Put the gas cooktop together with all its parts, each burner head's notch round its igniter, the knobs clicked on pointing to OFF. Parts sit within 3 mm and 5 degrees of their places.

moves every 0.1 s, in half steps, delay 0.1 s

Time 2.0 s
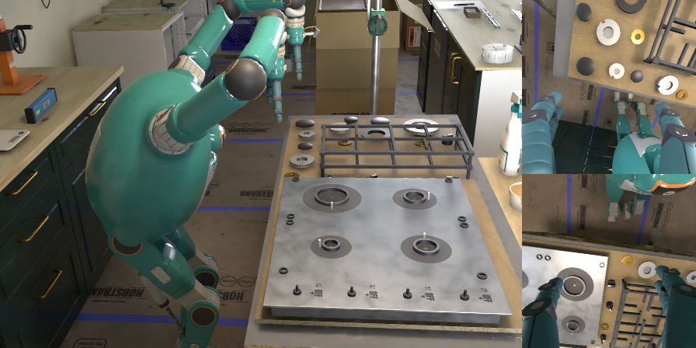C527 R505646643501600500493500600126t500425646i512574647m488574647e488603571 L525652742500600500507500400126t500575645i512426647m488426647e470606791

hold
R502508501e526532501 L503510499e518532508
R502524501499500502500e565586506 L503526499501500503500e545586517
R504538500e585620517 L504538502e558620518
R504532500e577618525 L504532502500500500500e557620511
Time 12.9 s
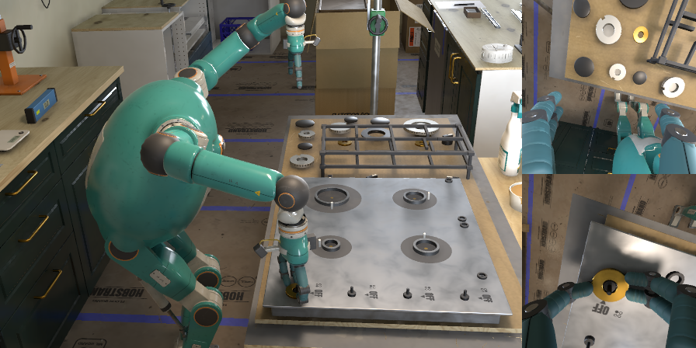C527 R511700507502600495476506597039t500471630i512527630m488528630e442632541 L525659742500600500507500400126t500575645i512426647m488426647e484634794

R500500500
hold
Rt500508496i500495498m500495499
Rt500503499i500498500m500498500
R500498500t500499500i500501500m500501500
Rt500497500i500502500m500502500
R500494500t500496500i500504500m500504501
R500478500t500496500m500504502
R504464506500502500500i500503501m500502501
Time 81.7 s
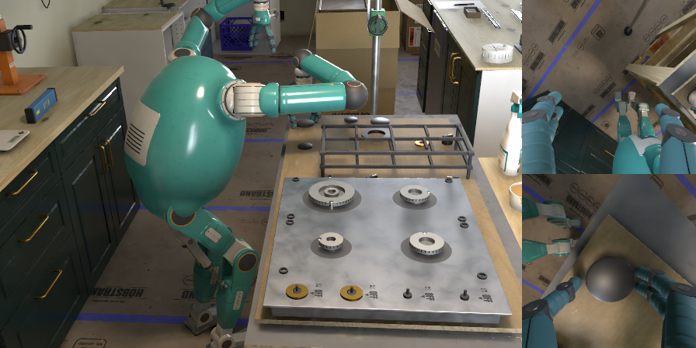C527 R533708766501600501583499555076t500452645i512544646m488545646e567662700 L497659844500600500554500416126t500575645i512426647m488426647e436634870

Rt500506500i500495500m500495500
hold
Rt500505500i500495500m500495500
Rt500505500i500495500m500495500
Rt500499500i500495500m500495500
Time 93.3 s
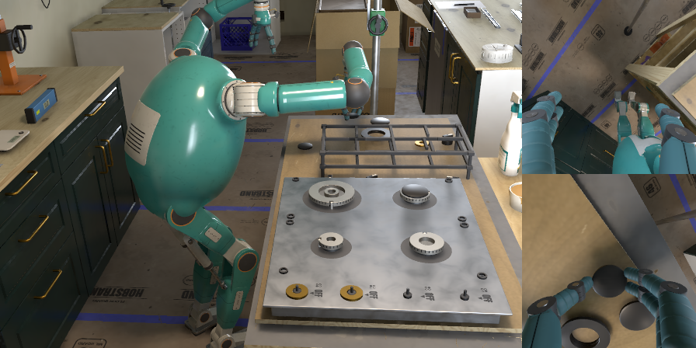C527 R576700763501600501566498576043t500470645i512529646m488530646e567656689 L498659844500600500554500416126t500575645i512426647m488426647e436633870

R509456400499494502500t500515496i500490498
R511460397499494502500e477464408
R511460397500494500500
R510458399500494500500
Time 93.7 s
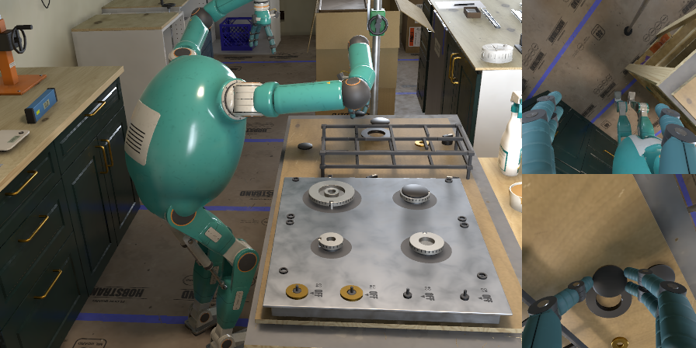C527 R578690741501600501562498579042t500470645i512528646m488530647e562649669 L498658844500600500554500416126t500575645i512426647m488426647e436633870

R508462398499494502500
R509462396497494501500
R511466397497494501500
R510478394500494500500
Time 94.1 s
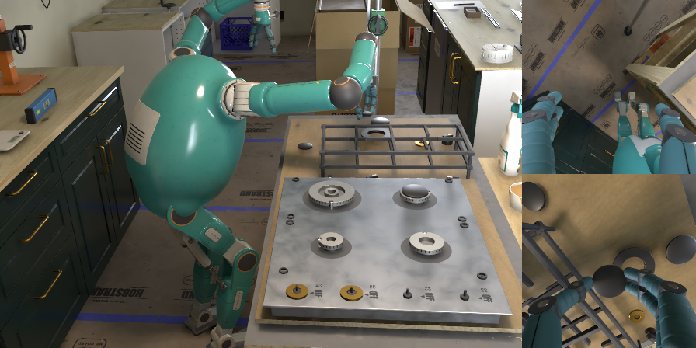C527 R580683718501600501558499581042t500470645i512528646m488530647e552642651 L498659844500600500554500416126t500575645i512426647m488426647e436633870

R510490392500494500500
R510496392500494500500
R509498400500494500500
R507498424e449478467
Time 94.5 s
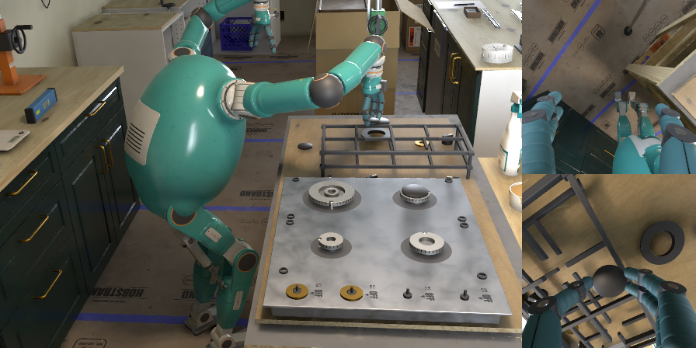C527 R583681695501600501554498584042t500470645i512528646m488530647e536633637 L498659844500600500554500416126t500575645i512426647m488426647e436633870

R506498450497498501500
R502498477
hold
R500500500
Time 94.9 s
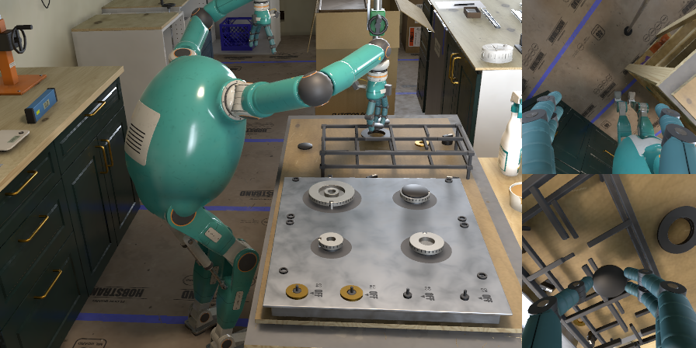C527 R583681688501600500553499585042t500470645i512528646m488530647e532632634 L498659844500600500554500416126t500575645i512426647m488426647e436633870

hold
B500500499
R500500500 B499499492
B498496479
B497493465
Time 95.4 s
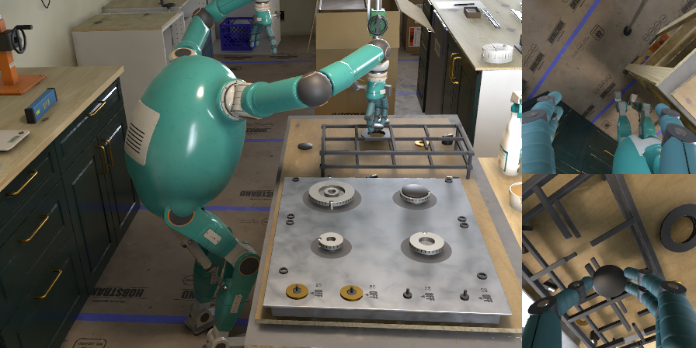C527 R582681684501600500556500583042t500470645i512528646m488530647e529632631 L501659842500600500552500414126t500575645i512426647m488426647e440633869

R502500496503500499500 B496491452
R501500498 B494489441
B494488433
B493488430
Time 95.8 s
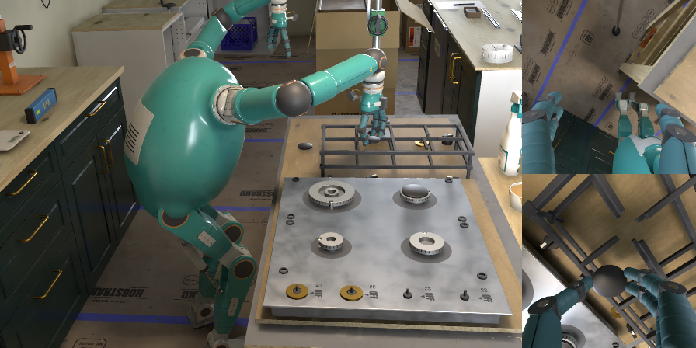C527 R572681654501600501569499572042t500470645i512528646m488530647e510632611 L519659824500600500537500407126t500575645i512426647m488426647e463633861

R500500500 B493488428
B493488430
B494488435
B495490444
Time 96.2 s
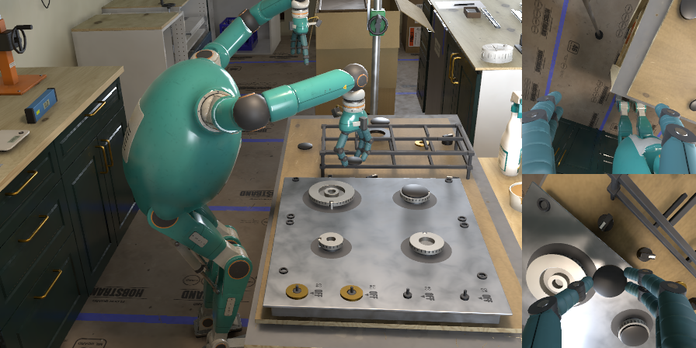C527 R552681621501600501583498556042t500470645i512528646m488530647e483632593 L536659798500600500516500401126t500575645i512426647m488426647e490633847

B496492456
B497495469
B499497483
hold
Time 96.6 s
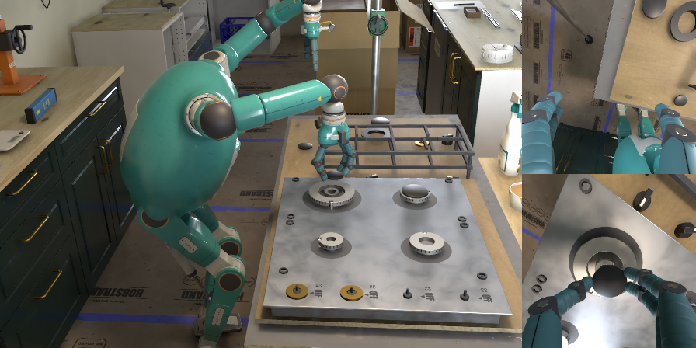C527 R540681607502600501588498547042t500470645i512528646m488530647e469632586 L542658785500600500506500400126t500575645i512426647m488426647e502633838

hold
hold
Ri500491499m500485496
hold
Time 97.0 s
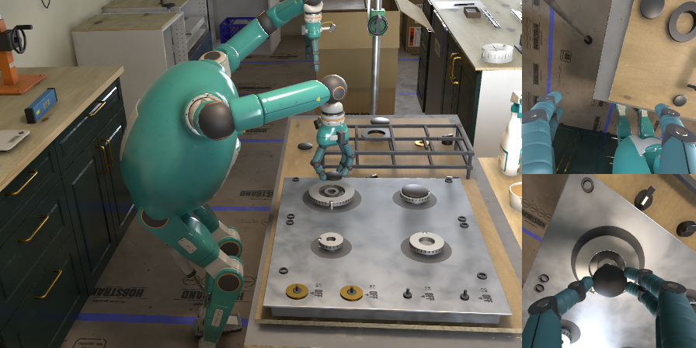C527 R541681608501600500588499547042t500470645i512528646m488530647e469632586 L543659785500600500506500400126t500575645i512426647m488426647e501633838

hold
hold
R497516501502500501500
R496534500506500501500
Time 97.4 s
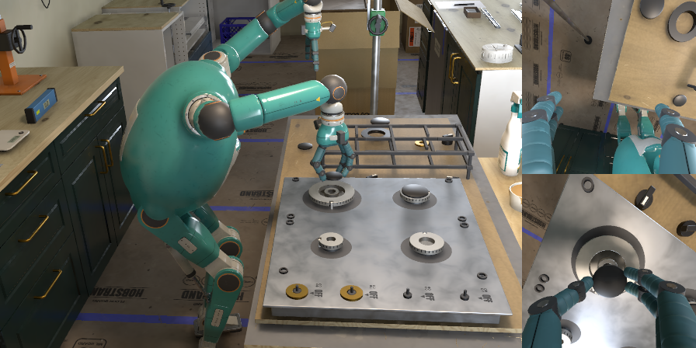C527 R541683608501600501588498547042t500470645i512528647m488529646e469632586 L543659785500600500506500400126t500575645i512426647m488426647e502633838

R496540500506500501500
R496536500504500500500
R497528501
R498520499
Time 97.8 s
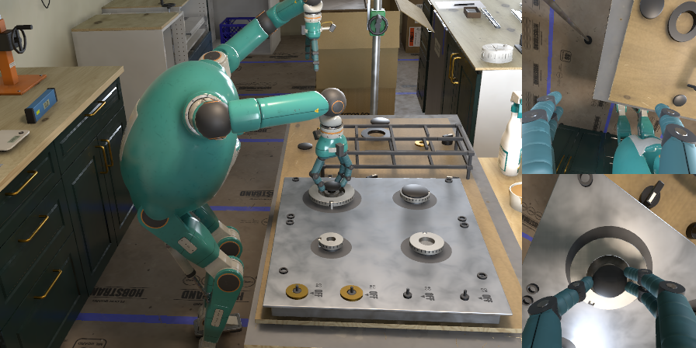C527 R540690608501600504588497547042t500470645i512528647m488529646e467631586 L543659785500600500506500400126t500575645i512426647m488426647e502633838

hold
R500502500
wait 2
Rt500507498i500496499m500493498
R500500500t500499500i500499500m500499500
R500498500t500498500i500502500m500501500
R500496500t500497500i500503500m500503500
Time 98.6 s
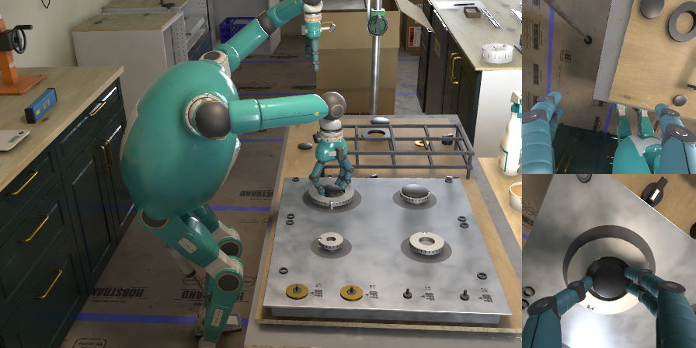C527 R540691608501600504588497547044t500469645i512529647m488530647e467631586 L543659785500600500506500400126t500575645i512426647m488426647e502633838

R498488499t500496500i500504500m500504500
R500476500t500497500
R505462509i500504500m500501500
R508456517i500502500
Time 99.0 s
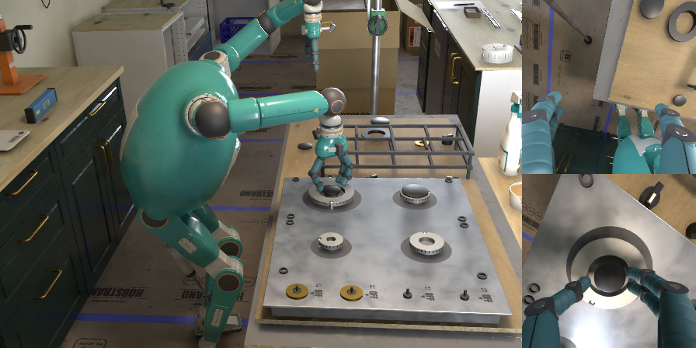C527 R540686608501600504588497547051t500466645i512533647m488534646e468631586 L543659785500600500506500400126t500575645i512426647m488426647e502633838

R510466520
R509480519
R505492513t500499501
hold
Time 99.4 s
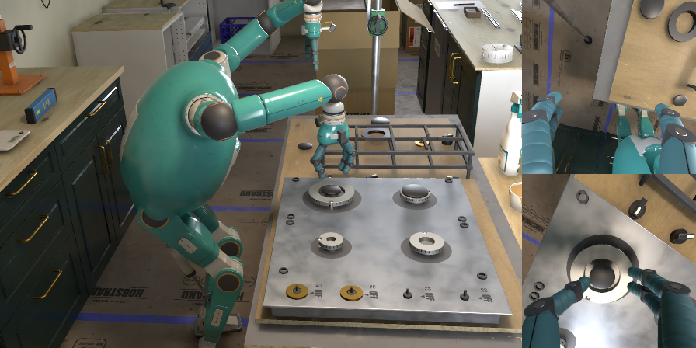C527 R542681612501600504588497547052t500465645i512534647m488534646e471633586 L543659785500600500506500400126t500575645i512426647m488426647e502633838

hold
hold
R510500520t500492500i500508500m500509500
R521502545500498500500t500484500i500517500m500517500
R532502574500496500500t500477500i500524500m500524500
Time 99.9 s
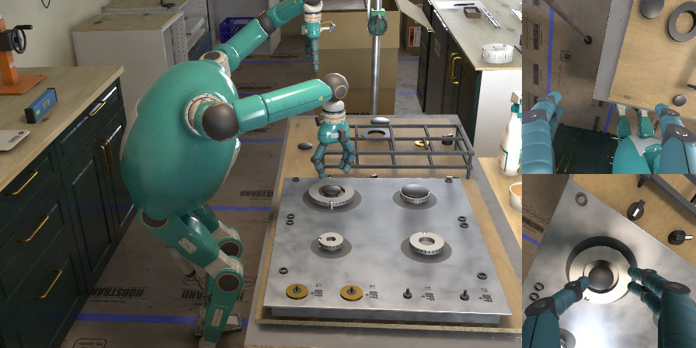C527 R543681615501600505588497547060t500460646i512538647m488538647e475634586 L543659785500600500506500400126t500575645i512426647m488426647e502633838

R541500596500496500500t500478500i500523500m500522500
R545500607498496499500i500515499
R546502610498496499500t500493499i500507499e608532539
R547502608500494500500
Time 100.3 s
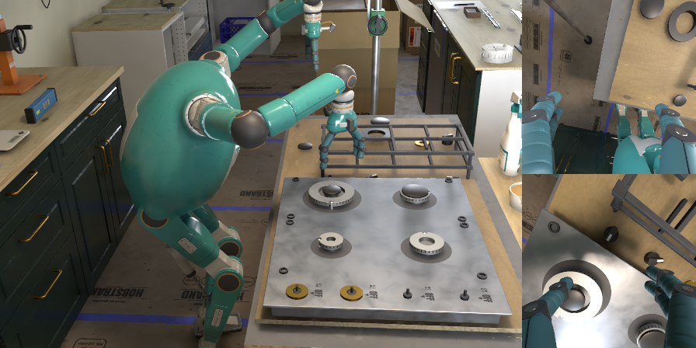C527 R552681636501600504586497550108t500437646i512562647m488562647e497643591 L543659785500600500506500400126t500575645i512426647m488426647e502633838

R546500610500494500500
R547502608498496499500
R547500608498496499500e586510575
R546500610500496500500e575492581
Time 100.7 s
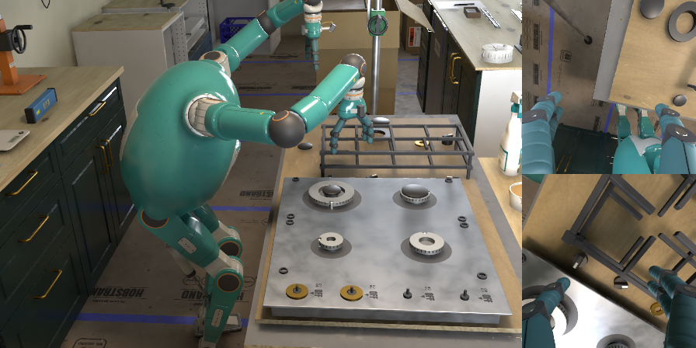C527 R562681660501600503585498553111t500436645i512564647m488563647e518647606 L543659785500600500506500400126t500575645i512426647m488426647e502634838

R545500607500496500500e566486586
R545500607499494497500e559484591
R545504607499494497500e551482594
R546500610501496498500e545480603
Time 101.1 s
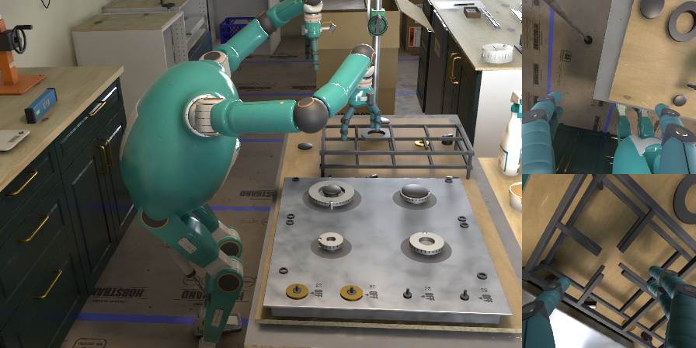C527 R572681684501600502582498557111t500436645i512564647m488563647e531643627 L543658785500600500506500400126t500575645i512426647m488426647e501633838

R546502610500496500500
R546496610499496497500
R545504607498496499500
R546508605498494499500
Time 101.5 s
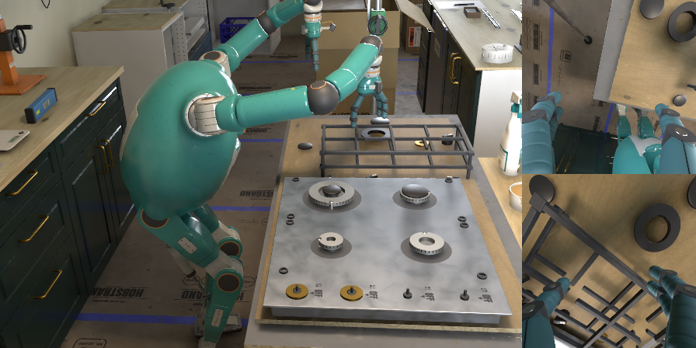C527 R582681708500600501581499559111t500436645i512564647m488563647e539642653 L543659785500600500506500400126t500575645i512426647m488426647e502633838

R544520600
R536550583501496498500
R528576564
R520572542501498498500
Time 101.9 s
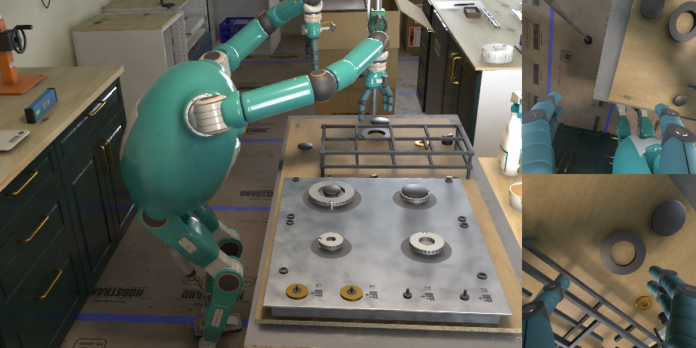C527 R590689728500600500579500561111t500436645i512564647m488563647e538646677 L543659785500600500506500400126t500575645i512426647m488426647e502633838

R513548528
R508524512
hold
hold
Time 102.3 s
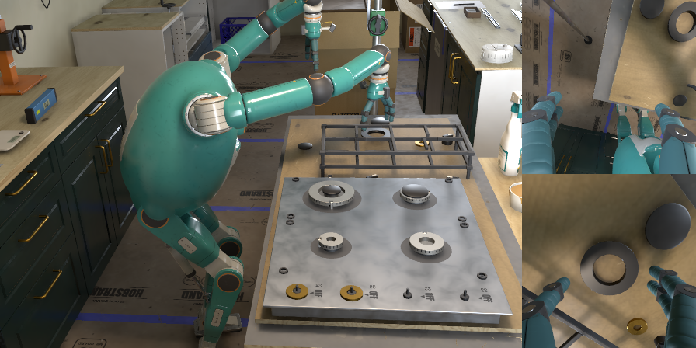C527 R593698733501600500579500562111t500436645i512564647m488563647e537650683 L543659785500600500506500400126t500575645i512426647m488426647e502633838

hold
R499514502
R499530502
R498538499
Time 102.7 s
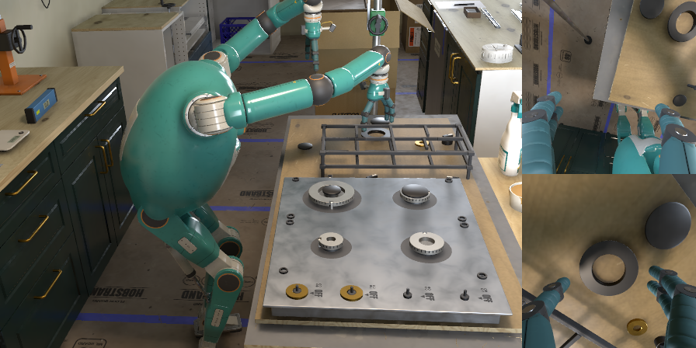C527 R593700733501600500579499562111t500436645i512564647m488563647e538651682 L543659785500600500506500400126t500575645i512426647m488426647e502633838

R498538499
R500530500e501510494
R500520500500498500500
hold
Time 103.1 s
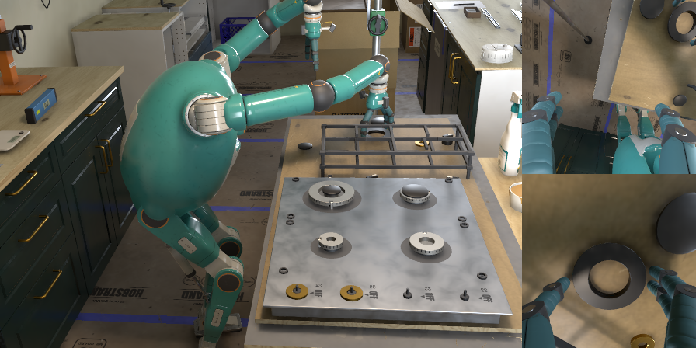C527 R593707733501600500578499562111t500436645i512564647m488563647e538654681 L543659785500600500506500400126t500575645i512426647m488426647e501633838

R500504500
R500502500m500501500
hold
Rt500506500i500496500m500496500
Ri500495500
Ri500495500m500495500
Ri500495500m500495500
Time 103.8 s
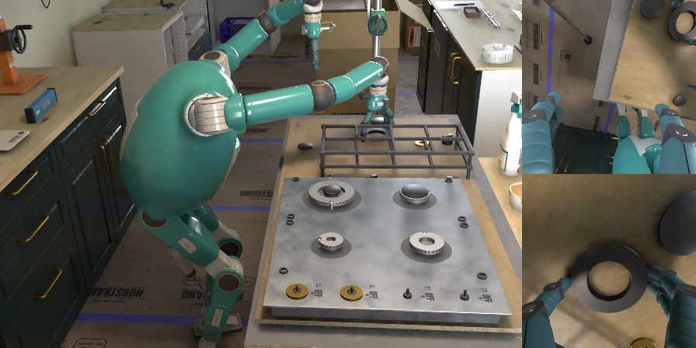C527 R593708733501600500578499563102t500440645i512559646m488559646e538654681 L543659785500600500506500400126t500575645i512426647m488426647e501633838

Ri500495500m500495500
Rt500502500i500495500m500499500
Rt500498500i500494500
Rt500499500i500499500m500499500
Rt500507501i500495501m500494501
Rt500515501i500489501m500488501
R500500500t500519501i500485501m500484501
R500486500i500485501
R500466500t500519501i500483501m500484501
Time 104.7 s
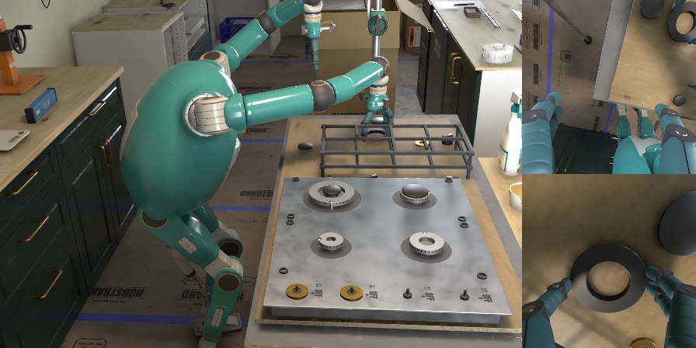C527 R593707733501600500578499563098t500441645i512555646m488556647e538654681 L543659785500600500506500400126t500575645i512426647m488426647e502633838

R498438499i500484501
R496418494
R490410473
R481416451500498500500
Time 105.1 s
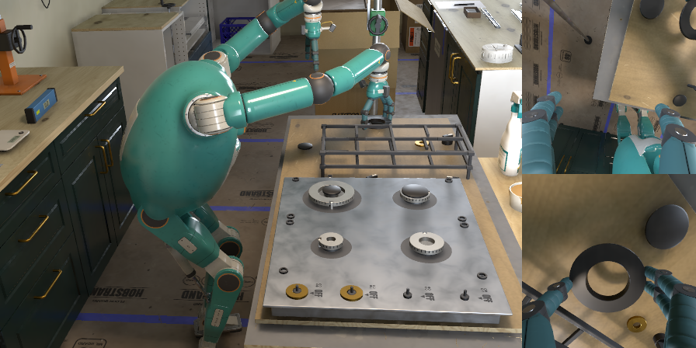C527 R592691731501600500578499563097t500441646i512555647m488556647e538646679 L543659785500600500506500400126t500575645i512426647m488426647e501633838

R470436427e508468398
R463456410500496500500e505478381
R459478399499496502500e497492377
R456494396499496502500e489504378
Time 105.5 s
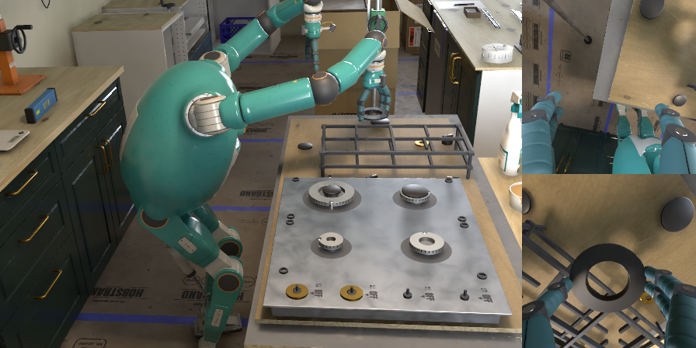C527 R584681712502600500576499565097t500441646i512555647m488556647e539641655 L543659785500600500506500400126t500575645i512426647m488426647e501633838

R454500395501496503500e479504380
R455500393501496503500e468502384
R455500393499496502500
R457496394499496502500
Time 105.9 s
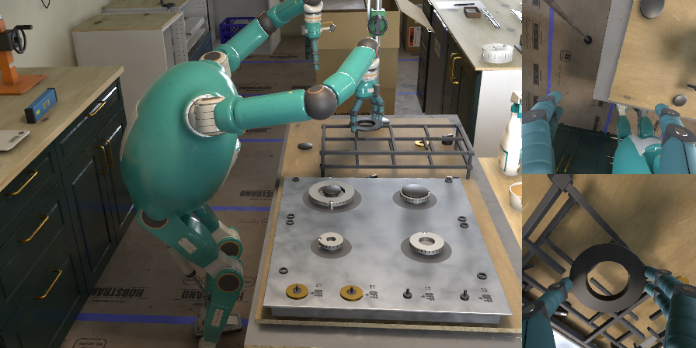C527 R574681689501600500574499567097t500441646i512555647m488556647e532642629 L543659785500600500506500400126t500575645i512426647m488426647e502634838

R456498396499496502500
R455500393499496502500
R457498394499496502500
R457498394500496500500e422490417
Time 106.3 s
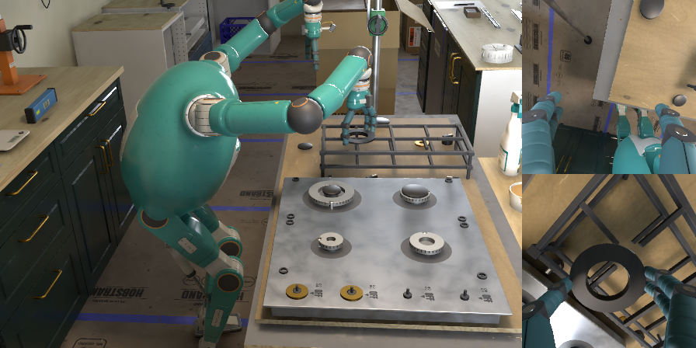C527 R565681665501600500572499569097t500441646i512555647m488556647e519643609 L543659785500600500506500400126t500575645i512426647m488426647e502634838

R456498396500496500500e417486426
R454498395499496502500e412488433
R456502396499496502500e410486443
R457502394500496500500
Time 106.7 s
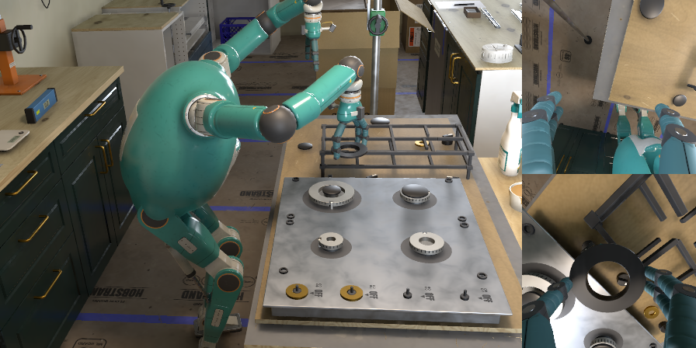C527 R555682642501600500570499571097t500441646i512555647m488556647e500640593 L543659785500600500506500400126t500575645i512426647m488426647e501633838

R456504396499494502500
R456508396
R457508398500496500500
R460508402500496500500
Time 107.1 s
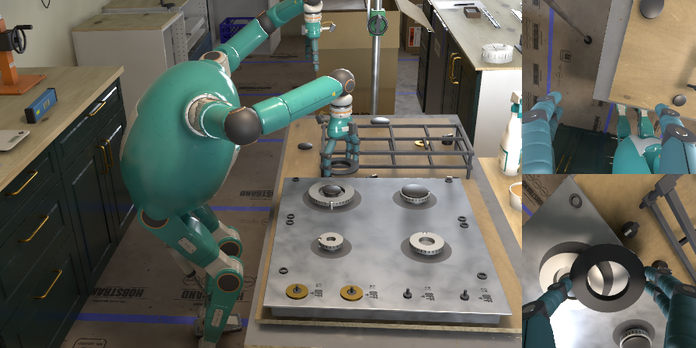C527 R546684619501600501567499574097t500441646i512555647m488556647e479636586 L543659785500600500506500400126t500575645i512426647m488426647e501633838

R468506426
R479504450
R491500476
R497498492
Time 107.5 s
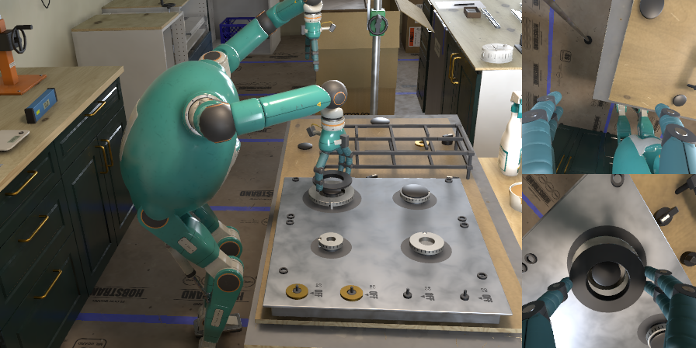C527 R541685607501600501567499575097t500441646i512554647m488556647e469633585 L543659785500600500506500400126t500575645i512426647m488426647e501633838

hold
hold
R501514503498498499500
R500528504
R498528504
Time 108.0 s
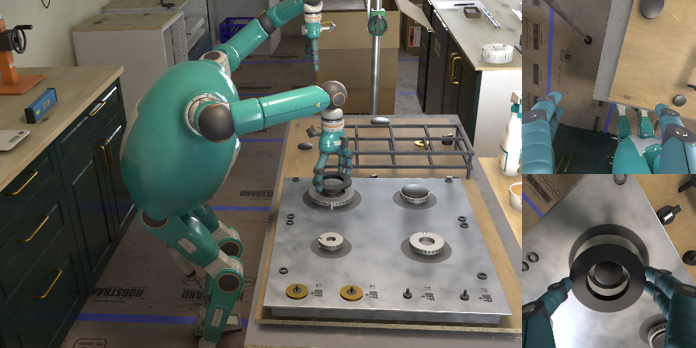C527 R541687607501600500566500575097t500441646i512555647m488556647e469633585 L543659785500600500506500400126t500575645i512426647m488426647e502633838

R498520504
R499510502
hold
hold
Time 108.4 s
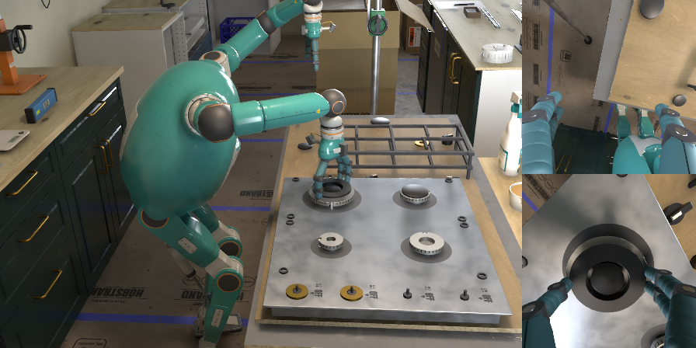C527 R541691608501600500566499575097t500441646i512554647m488556647e469633585 L543659785500600500506500400126t500575645i512426647m488426647e502633838

R500502500t500510501i500493501m500493501
R500500500t500499500i500499500m500500501
R500498500t500499500i500502500m500502500
R500496500t500498500i500503500m500502500
R500486500t500497500i500504500m500504500
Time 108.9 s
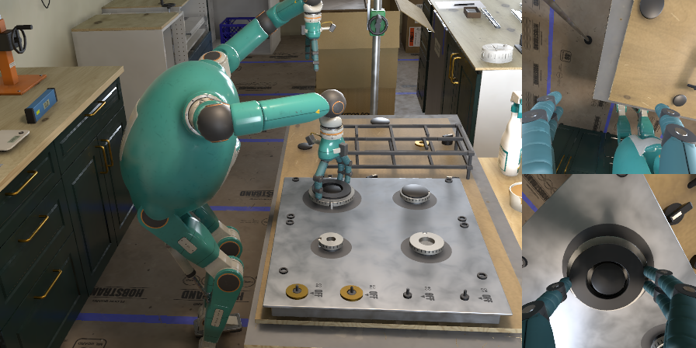C527 R541691608501600500566499575100t500439645i512556647m488557647e469633585 L543659785500600500506500400126t500575645i512426647m488426647e502633838

R499476502t500495500i500507500m500506500
R499464511t500497500
R501458518
R499466522
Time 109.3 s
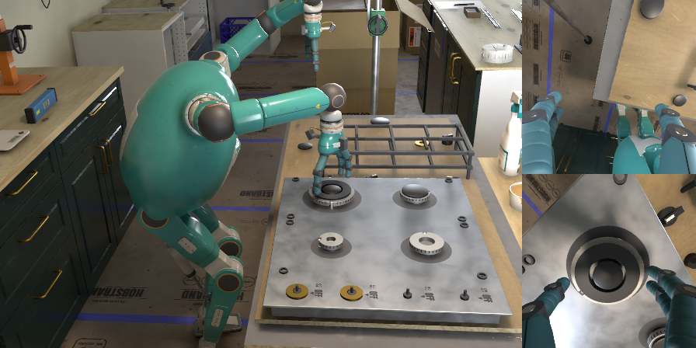C527 R540685609501600500566499575111t500435645i512562647m488563647e470633585 L543659785500600500506500400126t500575645i512426647m488426647e502633838

R497480521
R498492514499500502500
hold
R500500500
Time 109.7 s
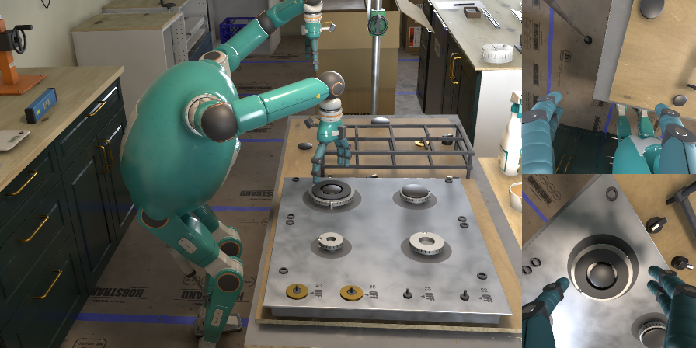C527 R540681613501600499566500575111t500435645i512563647m488563647e471633585 L543659785500600500506500400126t500575645i512426647m488426647e502633838

hold
R498500504t500507500i500496500m500497500
R499500522t500514500i500489500m500490500
R496500547500496500500i500489500m500490500
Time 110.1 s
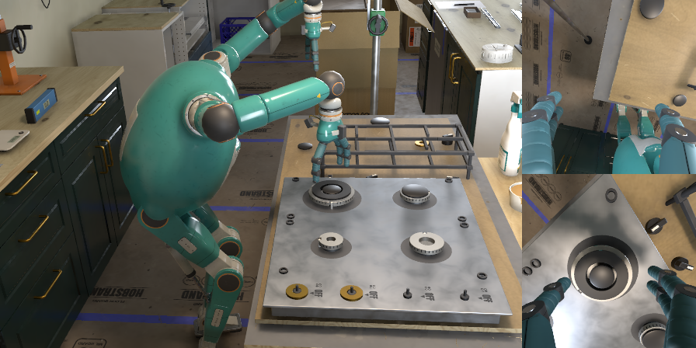C527 R540681615501600499566500575101t500441645i512559647m488559647e472634585 L543659785500600500506500400126t500575645i512426647m488426647e502633838

R492500578500494500500t500508500i500489500m500490500
R488502601500492500500t500504500i500489500m500490500
R488502611500492500500t500503500i500489500m500490500
R489502614500492500500t500505500i500488500m500489500e575512519
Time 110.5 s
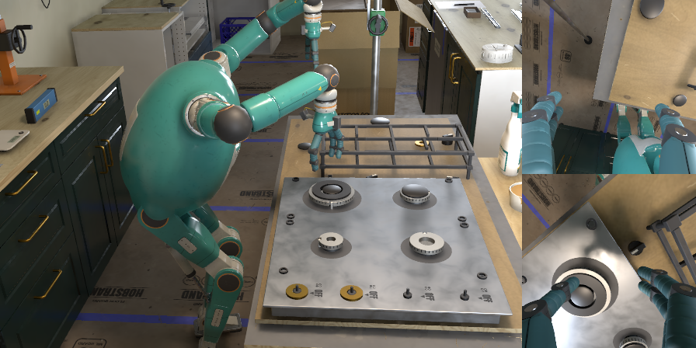C527 R538681635501600499562500579079t500450645i512545647m488547647e482636587 L543659785500600500506500400126t500575645i512426647m488426647e502633838

R489502614502492501500t500507500i500495500m500490500
R488500616502492501500t500509500i500495500m500496500
R486502615502492501500t500509500m500496500
R487502613500490500500t500499500i500496499m500496499
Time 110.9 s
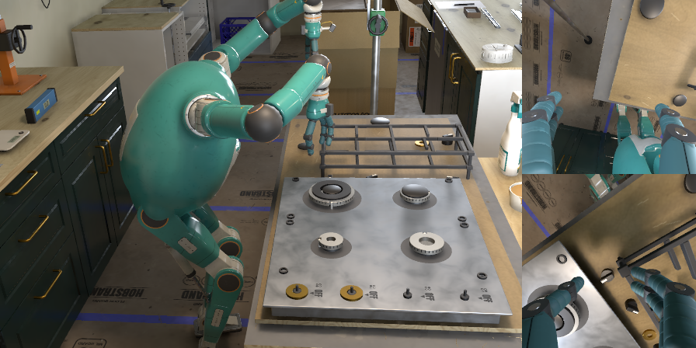C527 R535681660501600499557500582062t500459646i512538647m488539647e502639595 L543659785500600500506500400126t500575645i512426647m488426647e502634838

R489502614500490500500t500504500i500493499m500492499
R488502616502492501500t500503500i500498500m500498500
R489502614502492501500t500511499i500495500m500495500e579494590
R489504614502492501500t500502500i500503500m500503500e572492597
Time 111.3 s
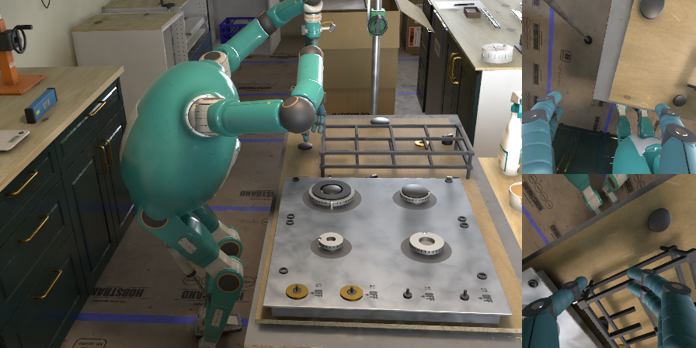C527 R532682685501600499551501586053t500463645i512533646m488533647e522639613 L543659785500600500506500400126t500575645i512426647m488426647e502633838

R488510611501492498500t500499500
R489522605501492498500i500504500
R491550586502494501500
R492574565502496501500
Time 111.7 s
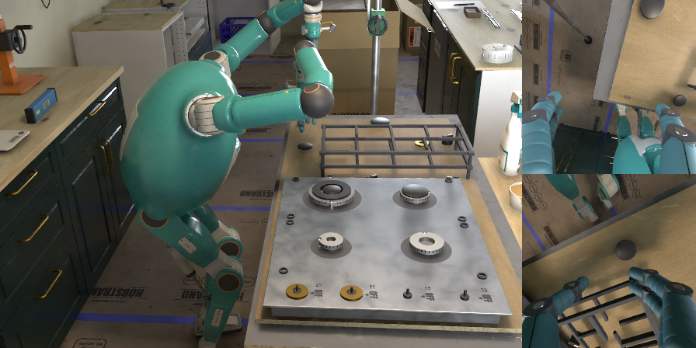C527 R530687708501600499546501589056t500463645i512536646m488536646e534641635 L543659785500600500506500400126t500575645i512426647m488426647e502633838

R493568543502496501500
R495546529
R500522515
R500506504
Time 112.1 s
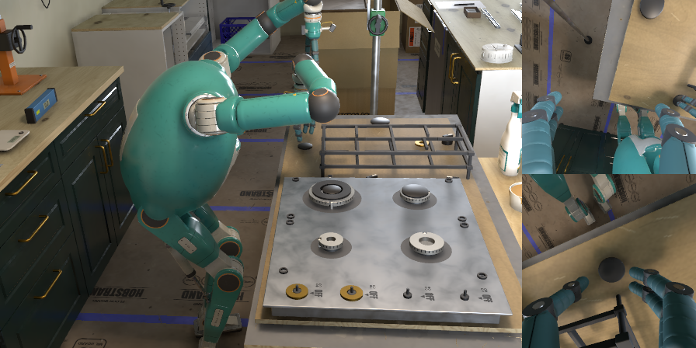C527 R529698715500600499545501589057t500463645i512536646m488536646e538647641 L543659785500600500506500400126t500575645i512426647m488426647e502633838

hold
hold
hold
R502514501
R502530501501500498500
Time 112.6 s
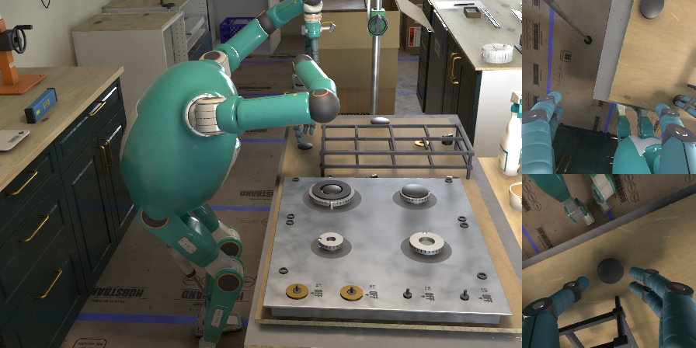C527 R529699715501600500545500589057t500463645i512536646m488536646e538648641 L543659785500600500506500400126t500575645i512426647m488426647e502633838

R502540501
R502538501
R502530501
R500520500
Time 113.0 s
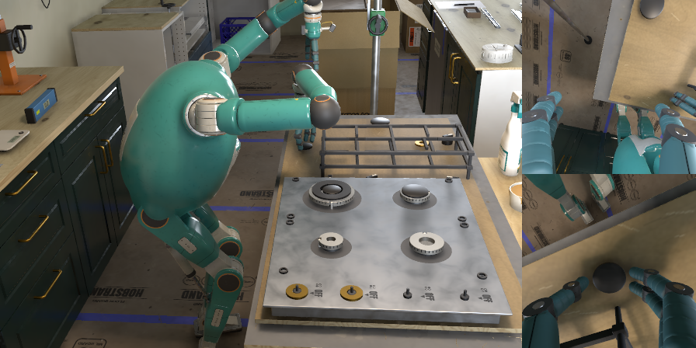C527 R530707715501600500545500589057t500463645i512536646m488536646e538653641 L543659785500600500506500400126t500575645i512426647m488426647e502633838

R500510500
hold
Ri500501501
hold
Rt500504500i500496501m500496501
Rt500505500i500495500m500495500
